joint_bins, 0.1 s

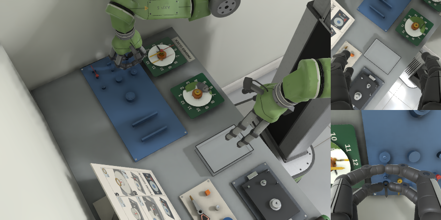R joints 6 14 12 78 133 131 119, 529 -241 37, 0 0 -100, 99 13 0, 0, tips 18 -7 131, 18 5 131, -18 11 131, -18 -12 131. L joints 11 -38 43 129 130 162 155, 347 164 212, 31 -28 -91, -71 -70 -2, 126, tips 18 74 147, 18 -74 147, -18 -74 147, -18 74 147. Torso joints 784. Base. Camera 718 499 1054, -20 -45 -87, -92 39 1

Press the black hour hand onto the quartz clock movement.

127 125 134 132 119 140 120 0 128 128 128 128 128 128 128 128 128 128 128 128 128 128 128 128 128 128 128 255 128 128 128 128 128 128 128 128 128 128 128 128 128 128 128 128
